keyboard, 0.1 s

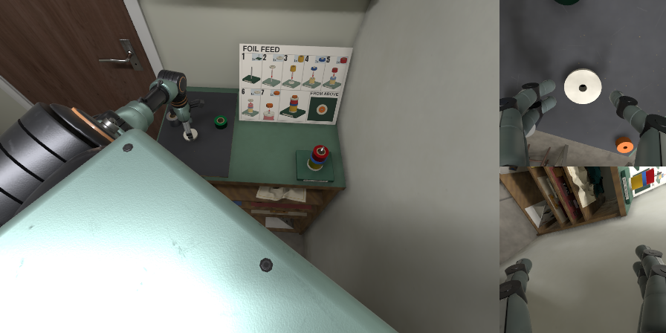R 216 794 -93, 21 52 83, 37 -82 43, 126, tips 0 -75 146, 12 74 147, -12 74 147. L -243 761 588, 0 100 0, 28 0 -96, 69, tips 0 44 146, 12 -42 147, -12 -42 146. Base. Head 39 61. Camera 822, 0 88 48, 100 0 0

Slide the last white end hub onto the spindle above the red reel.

L> f9
